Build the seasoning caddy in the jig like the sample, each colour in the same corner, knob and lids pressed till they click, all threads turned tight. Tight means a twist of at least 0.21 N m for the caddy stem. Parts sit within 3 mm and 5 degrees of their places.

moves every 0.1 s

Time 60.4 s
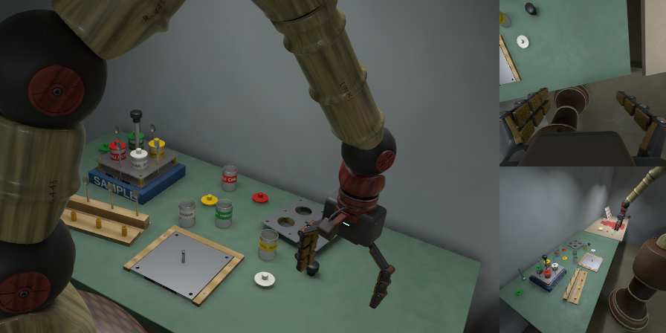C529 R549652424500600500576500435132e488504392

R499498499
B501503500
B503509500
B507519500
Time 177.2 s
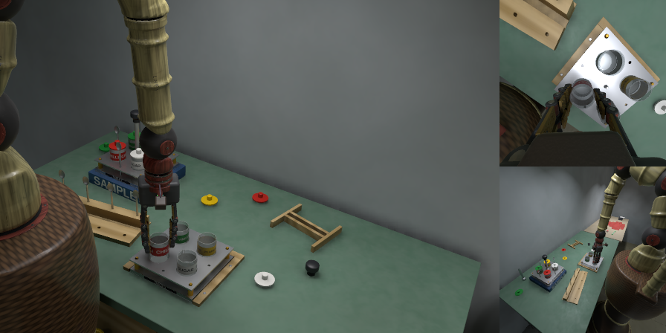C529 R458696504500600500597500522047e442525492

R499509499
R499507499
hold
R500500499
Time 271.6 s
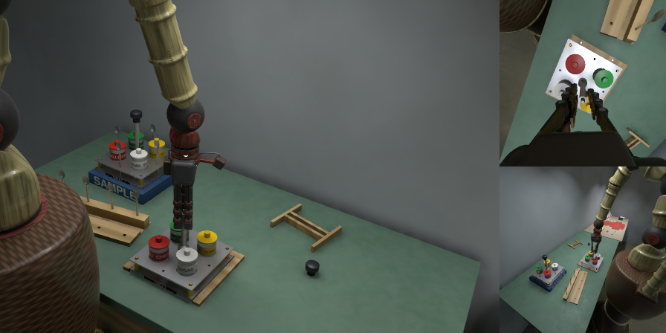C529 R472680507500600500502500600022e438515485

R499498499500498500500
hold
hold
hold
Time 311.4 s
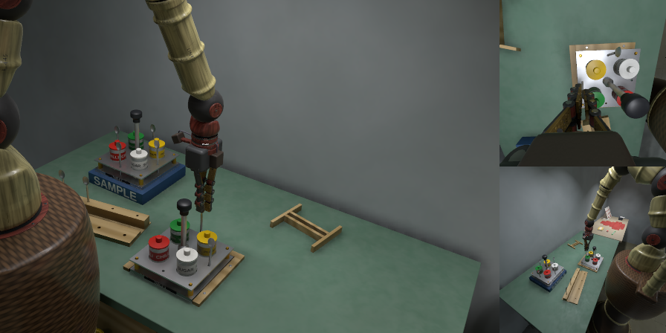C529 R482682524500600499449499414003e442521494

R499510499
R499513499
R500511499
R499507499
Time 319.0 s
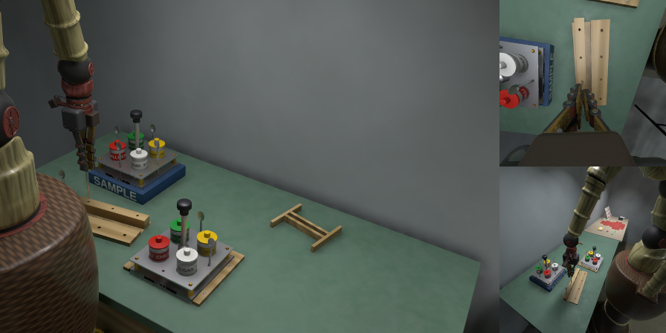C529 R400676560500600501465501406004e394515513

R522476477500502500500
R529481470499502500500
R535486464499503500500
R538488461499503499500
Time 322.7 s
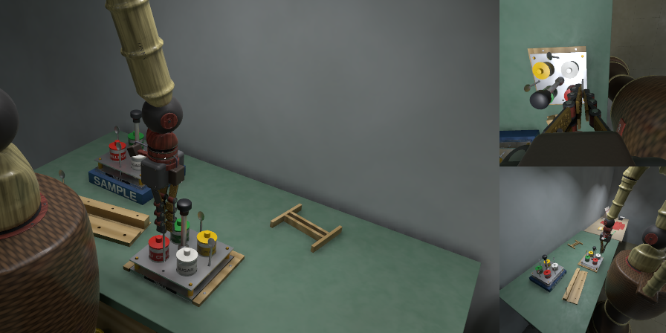C529 R462673490500600500449500414004e428507472

R499511499
R498513499
R499509499501500500500
R499507499
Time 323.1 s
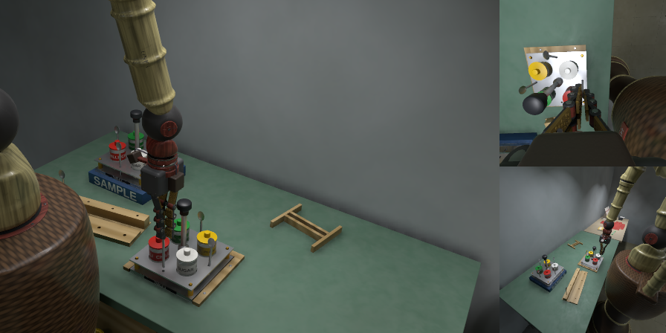C529 R461677490500600500449500414004e432510474

R500504499
R499503499
R499503499
R499504499
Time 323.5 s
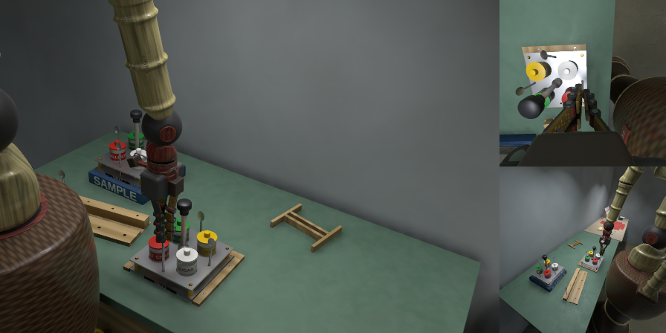C529 R461680490500600501449500414004e433511475

R500504500
hold
hold
hold
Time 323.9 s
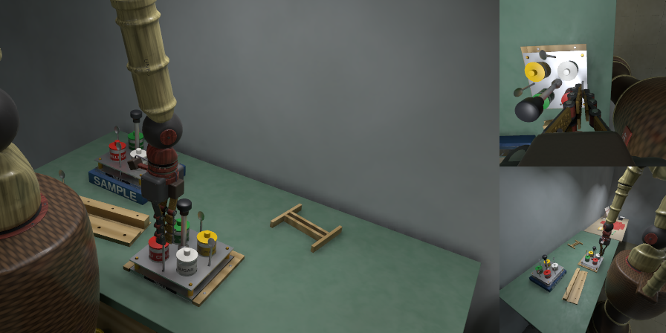C529 R462681490499600501449500414004e435512476

R499504499
R498510499
R498513499
R499511499500500500500
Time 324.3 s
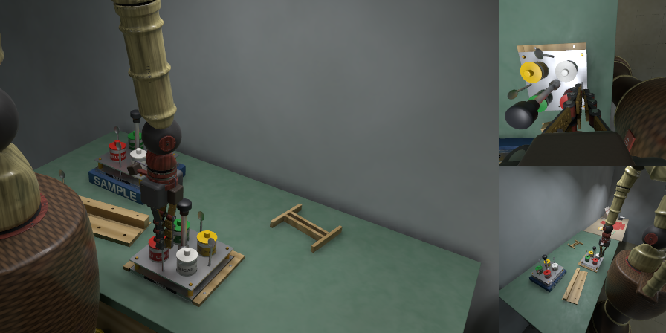C529 R461686490500600501449500414004e437515477

R499507499
R499503499500500500510
hold
hold
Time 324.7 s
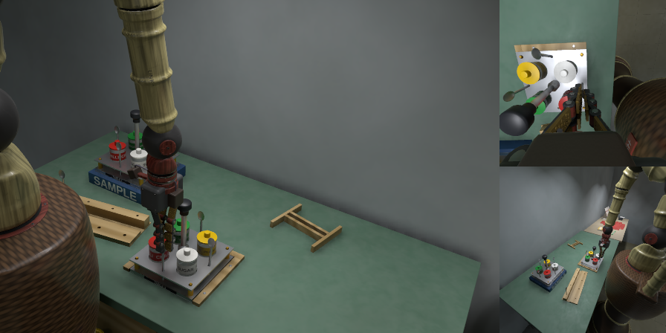C529 R461687490499600500449500414004e439517478

hold
hold
R500499499
R500498499
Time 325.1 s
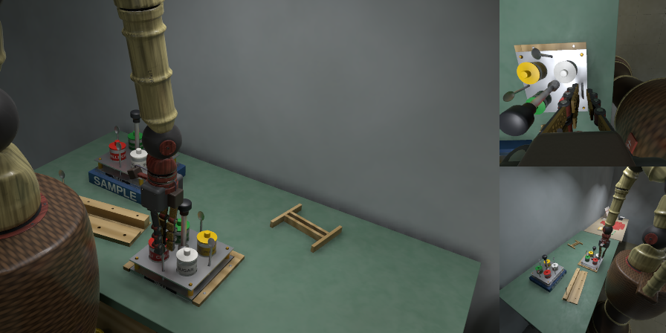C529 R461687490499600500449500414016e439517478

R499492499
R499485499
R499476499
R498471500
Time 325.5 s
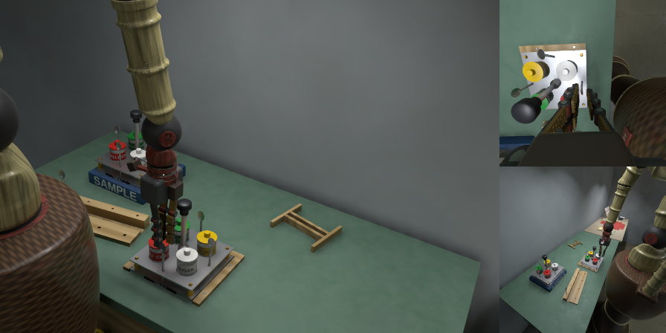C529 R461681490500600501449500414016e435513476

R492470506
R484475513500499501511
R475482521
R468489528500498500500
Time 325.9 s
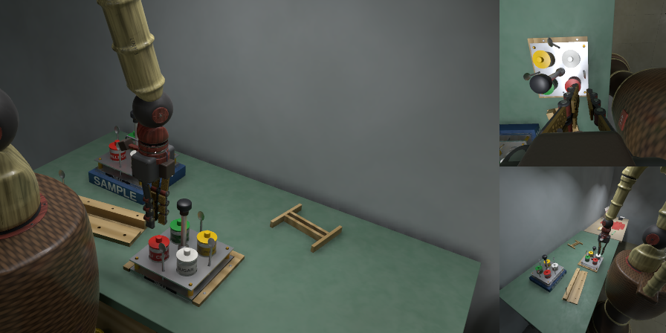C529 R454672496499600500450500413018e425506475

R461495533500498500500
R456499536500497500500
R454500538501497501500
R454501538501497501500
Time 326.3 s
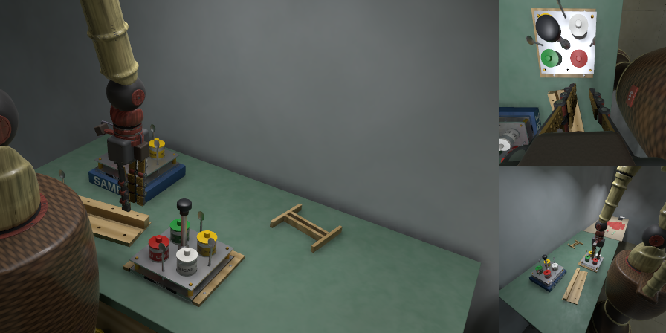C529 R440672510500600499453500412027e416505483

R455501537501498501500
R455501537501498501500
R455500538501497502500
R455500538501497502500
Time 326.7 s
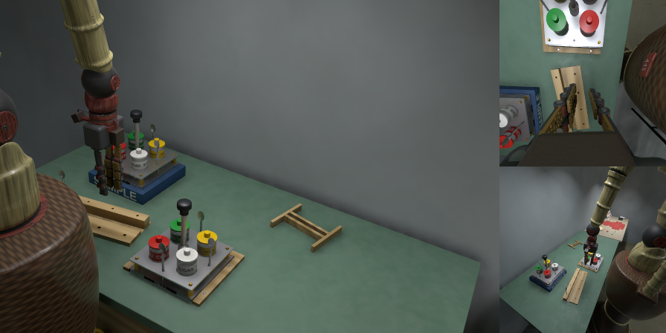C529 R421672529501600499457499410027e407506493

R455500537501497501500
R455501537501498501500
R455501537501498502500
R455501537501497502500
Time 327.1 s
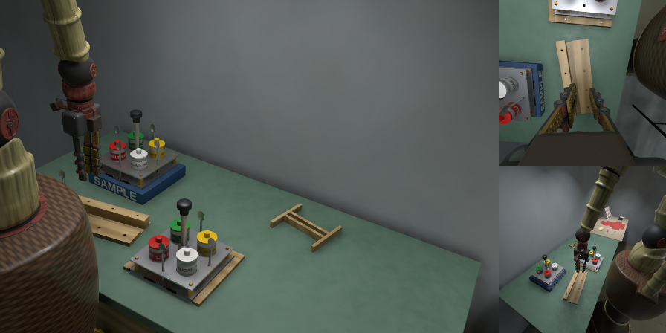C529 R404673545501600499460499408027e397508502

R456500538
R456501537501497501500
R459505534501497501500
R464510529501497501500
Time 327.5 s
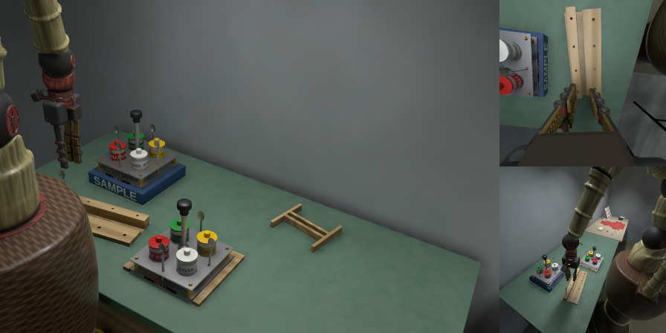C529 R387675561501600499464500407027e388513510

R472512523
R480511516501499501500
R488508510501499501500
R494506505
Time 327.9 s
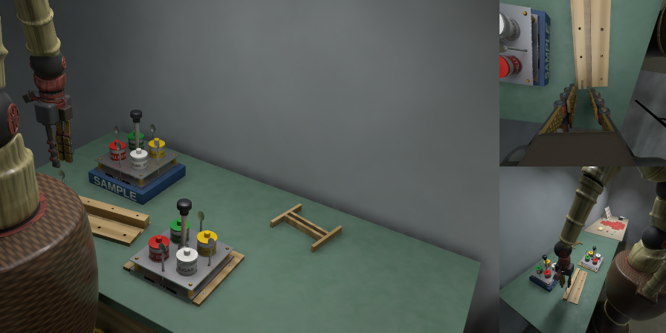C529 R380679568501600500465500406027e383518517

hold
hold
R500498499
hold
hold
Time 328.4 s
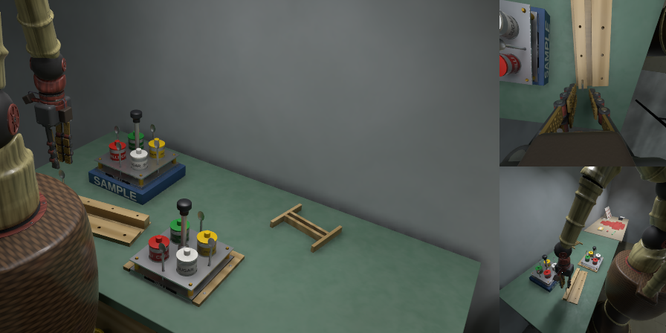C529 R380680569500600500466500406027e383519518

hold
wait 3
R500506499
R501513499
R501516499
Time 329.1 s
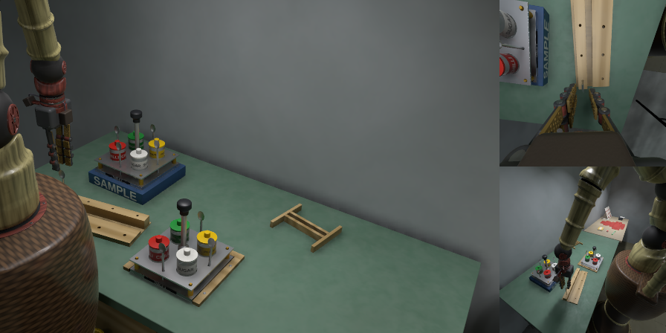C529 R380682569500600500466500406027e383521520

R501514499
R500511498
R501509497500500500473
R500505498
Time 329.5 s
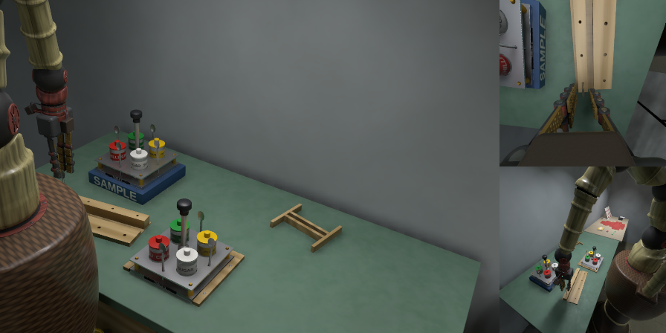C529 R380688569500600500466500406027e383525523

R500502499
R500500499
hold
hold
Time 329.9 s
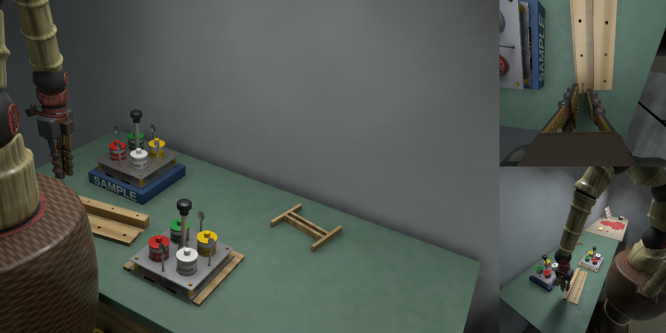C529 R380689569500600500466500406012e383525524

hold
hold
hold
hold
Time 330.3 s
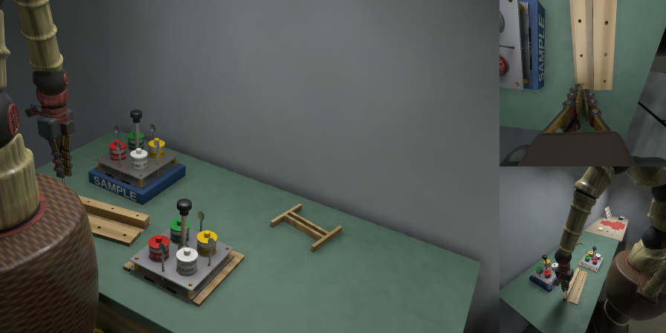C529 R380689569500600500466500406004e383525524

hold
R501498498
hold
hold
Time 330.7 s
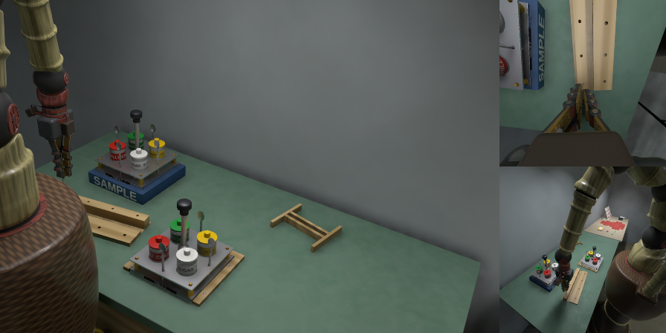C529 R380689569500600500465500406004e383525524

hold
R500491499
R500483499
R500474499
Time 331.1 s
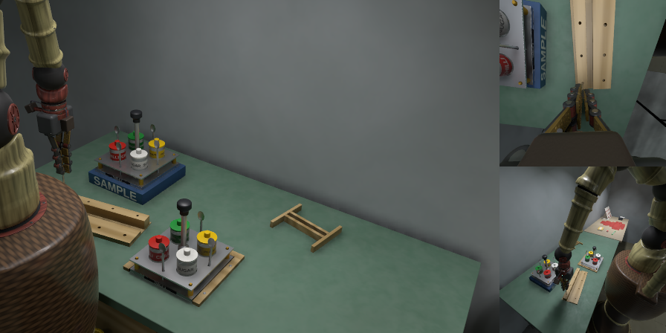C529 R380685569500600500466500406004e383523522

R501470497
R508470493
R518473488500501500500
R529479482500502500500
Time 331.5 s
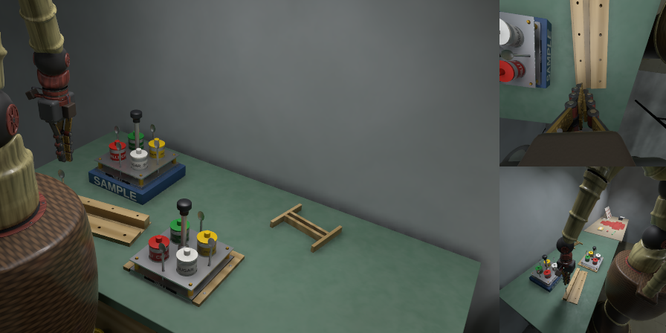C529 R385674565500600501465501406000e385515514

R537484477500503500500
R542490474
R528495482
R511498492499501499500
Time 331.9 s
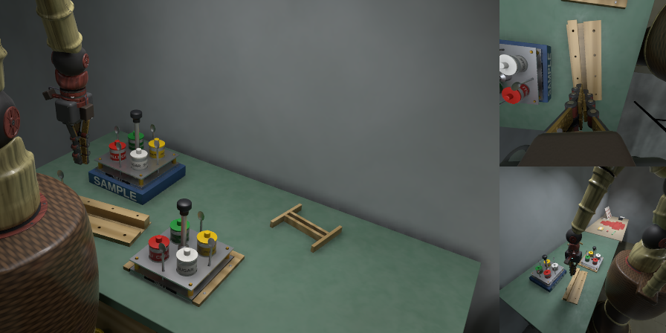C529 R398671557499600501463500407000e393510507

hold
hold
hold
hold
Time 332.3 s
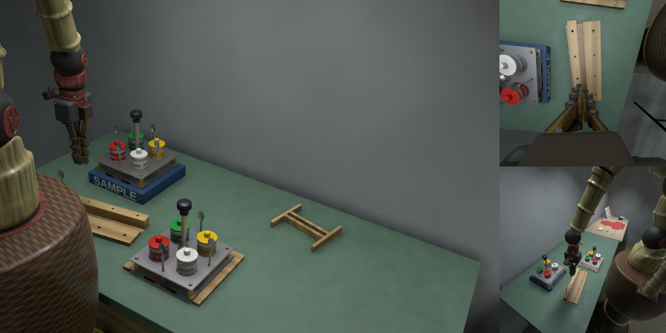C529 R397671557500600500462500408000e393510507

R495499501500500500527
R487500506500499500500
R478501512
R473502516501499500500
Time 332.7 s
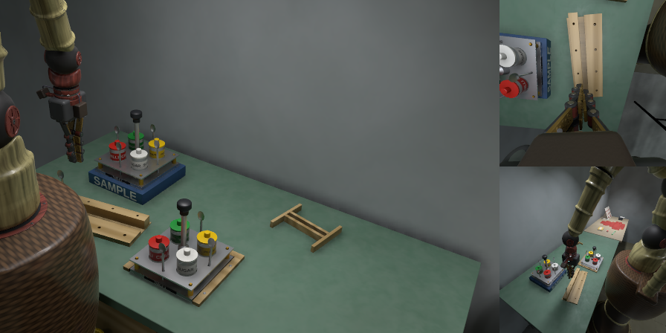C529 R391672561501600500463500407000e390511509

R472507515501498501500
R475511513
R481513510500498501500
R487511507
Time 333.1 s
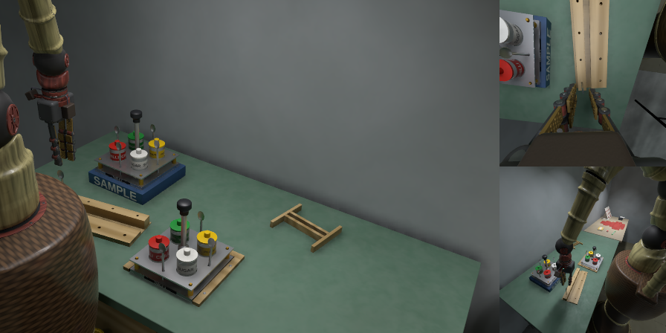C529 R382677567500600499465500406027e385516515

R492509503
R496506500
hold
R500499499
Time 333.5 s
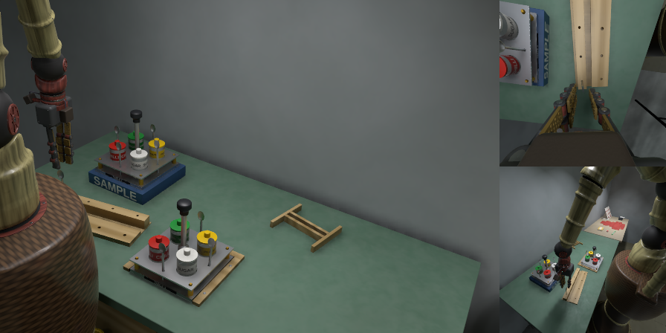C529 R380680568500600500465500406027e384519518

hold
hold
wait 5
R499505499
R499512500501499500500
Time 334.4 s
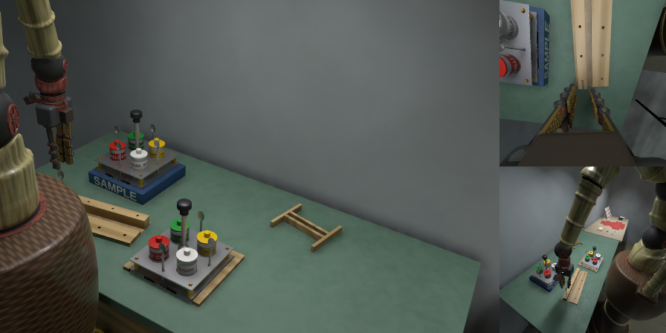C529 R380681568500600500465500406027e384519518

R499516500
R499515499
R500512498500500500500
R500508498500500500473
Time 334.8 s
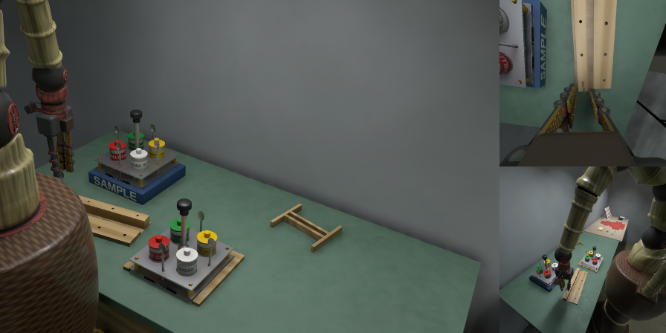C529 R380687569500600500466500406027e383524523

R500505498
R500503498
hold
hold
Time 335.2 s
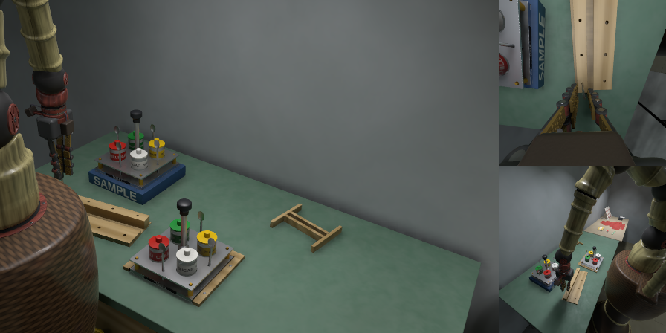C529 R380689569500600500466500406016e383525524

hold
hold
hold
hold
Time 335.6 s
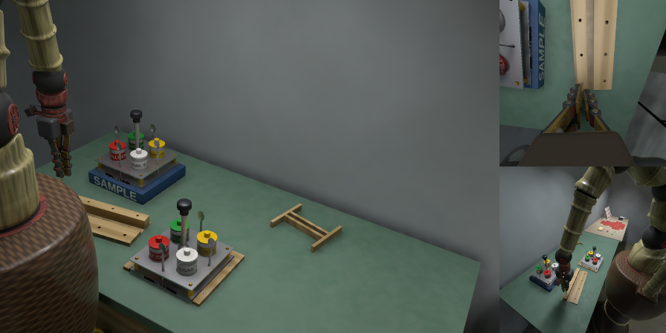C529 R380689569500600500466500406004e383525524

R500491499
R500484499
R500475499
R502470497
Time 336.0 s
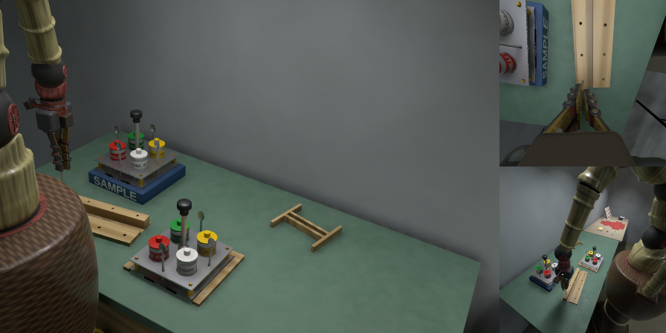C529 R380683569500600501466501406004e383521521

R508469494500501500500
R516473489
R525479484500502500500
R533485479500502500500
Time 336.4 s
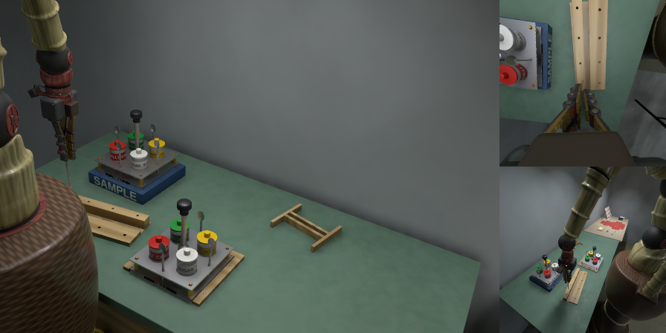C529 R385673565500600501465501406004e387513512

R540490475499502500500
R544494473499503500500
R545495472500503500500
R545496471500503499500
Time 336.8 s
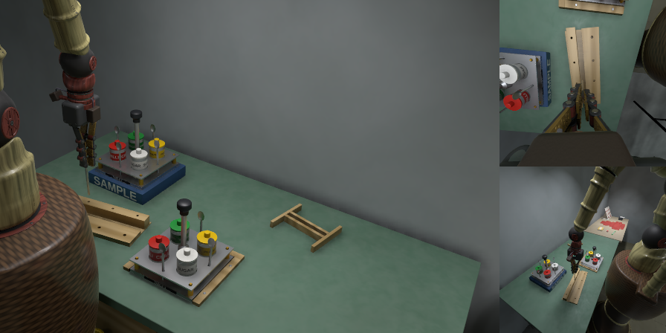C529 R404671552498600501461500408004e396509505

R545495471500503499500
R545496471500503499500
R546496471500503499500
R546495471500503499500
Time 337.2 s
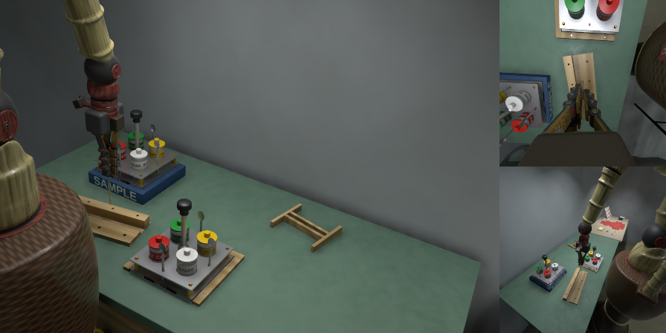C529 R422669540498600502457501410004e405507497

R546495471499503499500
R546495472499503499500
R546496472499503499500
R545497472500503499500
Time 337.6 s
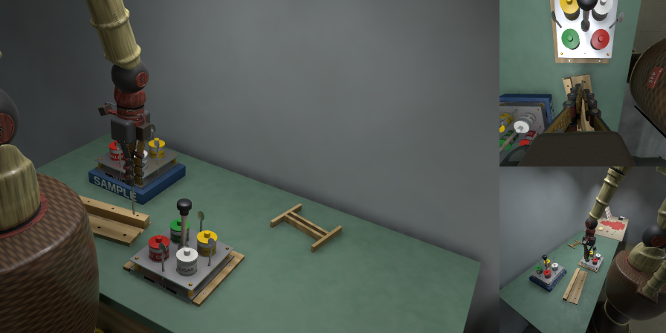C529 R439668528498600502453500412004e413505490

R542501473500503499500
R537506477499503499500
R528509482499502499500
R520509487
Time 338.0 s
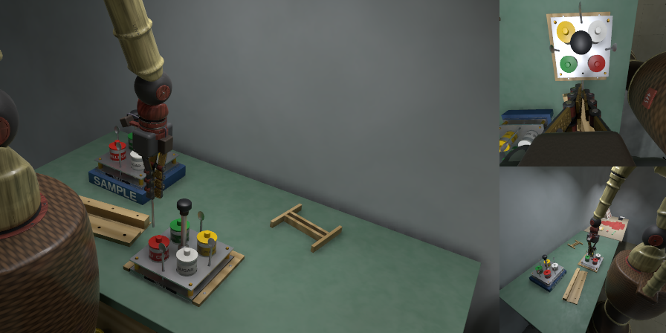C529 R451670520497600502450500413004e422507486

R512507492500501499500
R506505495500501500500
R502503497500501500500
hold
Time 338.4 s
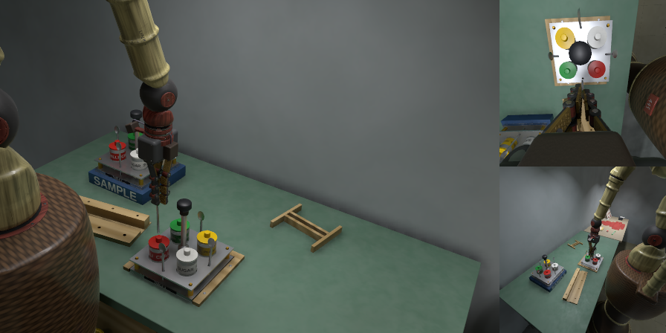C529 R455673517498600502449500414004e425509486

hold
hold
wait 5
R500504498
R499510498
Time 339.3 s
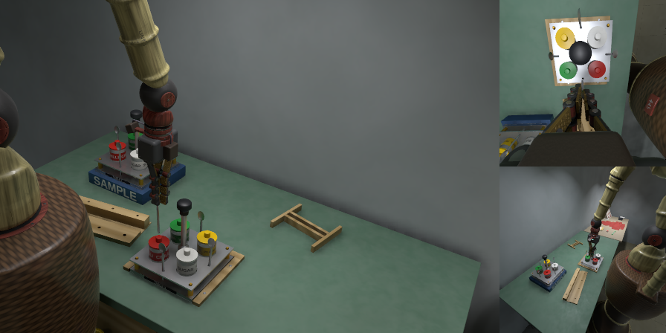C529 R455673518498600502449500414004e425509487

R499512498
R500510499
R500507499500500500500
R500504499
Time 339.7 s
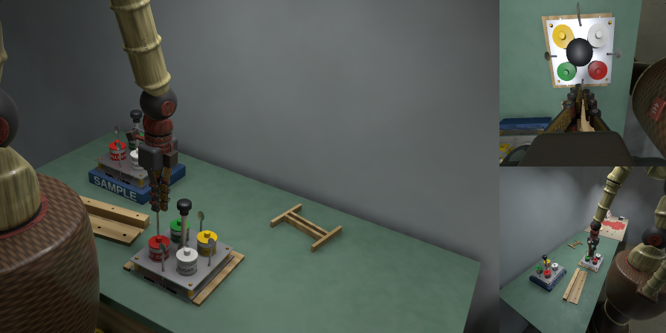C529 R455679517498600501449500414004e428512490

R499503499
R499503498
R499504498
R500504499
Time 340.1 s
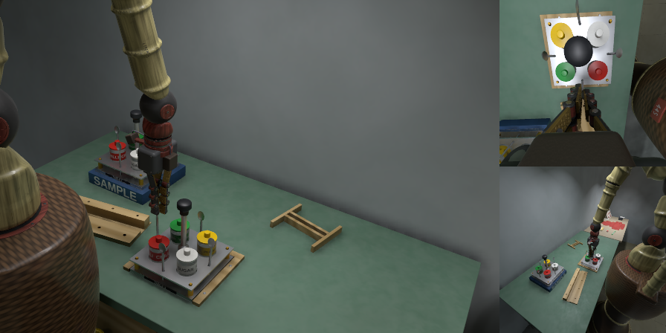C529 R454680517498600501449500414004e429514491

hold
hold
hold
hold
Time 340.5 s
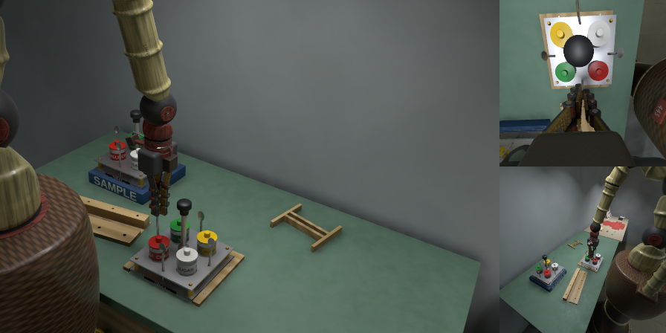C529 R455681517498600501449500414004e429514491

R500505498
R500511498
R500513499
R500510499
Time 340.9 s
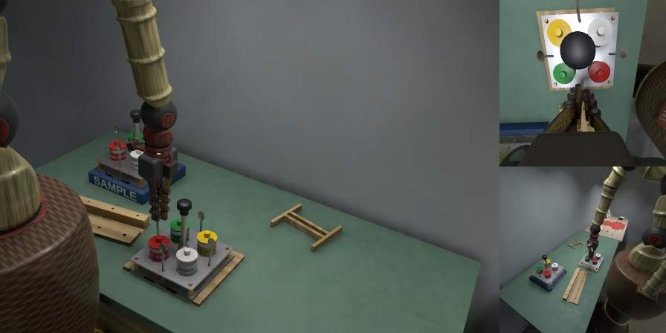C529 R455685517497600501449500414004e432517493

R499506499
R499503498500500500510
hold
hold
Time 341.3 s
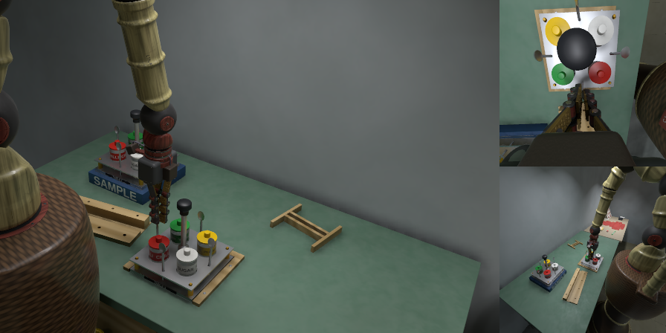C529 R454687517498600501449500414005e433519494

R500499499
hold
hold
R500497499
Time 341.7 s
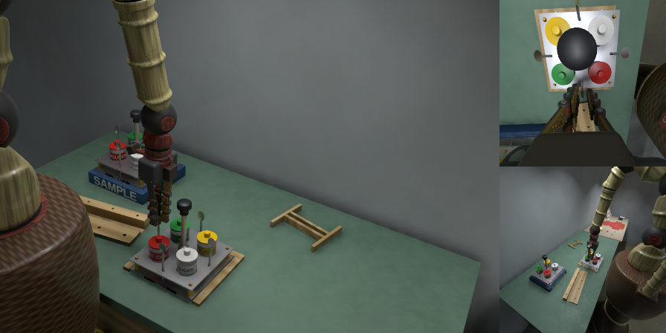C529 R455687517497600501449500414016e433519494

R500492499
R500485499
R500476499
R499469498500500500540
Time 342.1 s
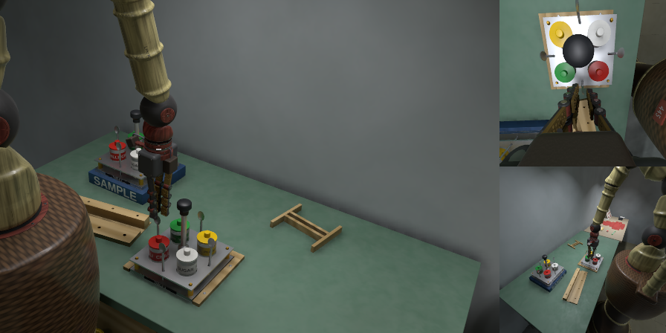C529 R455681517498600501449500414016e430515492

R497464495500500500540
R494461492500500500540
R490460488500500500540
R488461485500500500540
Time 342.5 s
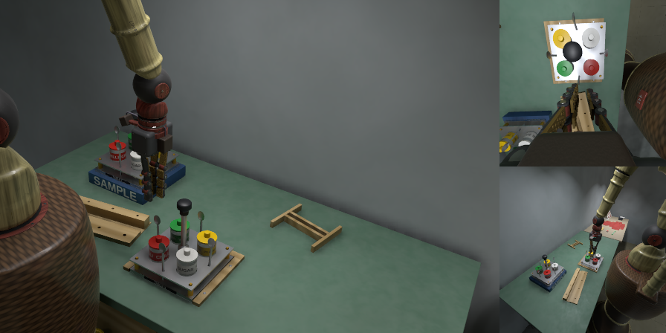C529 R451665514498600502449500414021e420504482

R488466485500500500540
R489473487499500501535
R492482490
R496489494
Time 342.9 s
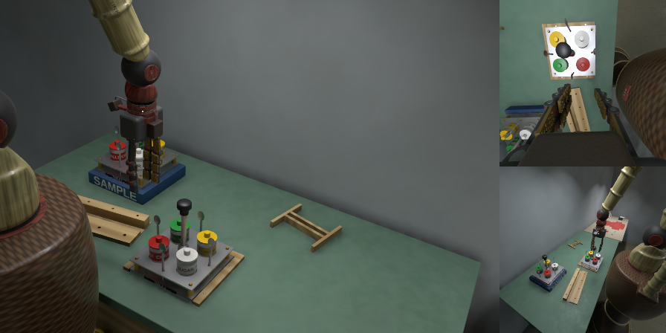C529 R447656510498600501449500414055e410497472

hold
R500497498
hold
hold
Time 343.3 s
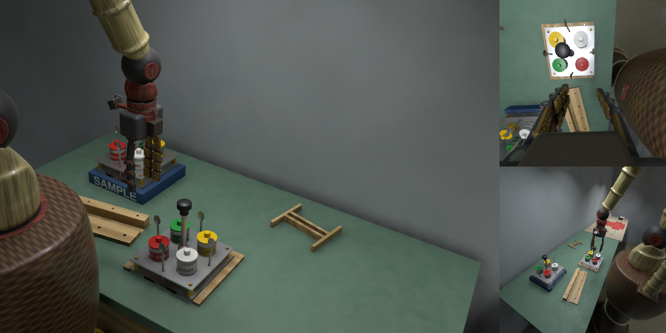C529 R447655510498600501449499414060e409497471

hold
hold
R500499499
hold
